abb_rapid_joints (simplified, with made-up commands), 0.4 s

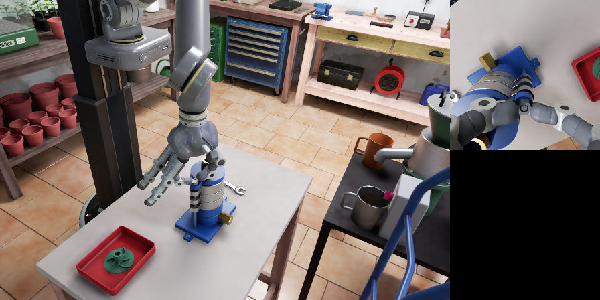R joints 16 58 -39 74 18 72 48, 585 -419 183, 0 0 -100, -62 -79 0, 12, tips 0 -19 157, 30 119 162, 0 16 159, -30 120 161. Torso joints 880. Camera 889 -948 713, -32 75 -58, 90 42 5
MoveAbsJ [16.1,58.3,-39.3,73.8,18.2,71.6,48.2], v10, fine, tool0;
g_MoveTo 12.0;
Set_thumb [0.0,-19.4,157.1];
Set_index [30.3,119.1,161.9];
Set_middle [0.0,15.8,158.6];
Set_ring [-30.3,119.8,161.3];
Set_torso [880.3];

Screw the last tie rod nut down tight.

MoveAbsJ [12.2,61.3,-47.2,74.2,24.8,74.9,71.9], v80, fine, tool0;
g_MoveTo 0.0;
Set_thumb [0.0,-16.0,155.8];
Set_index [30.3,120.6,159.6];
Set_middle [0.0,12.0,157.6];
Set_ring [-30.3,121.0,159.3];
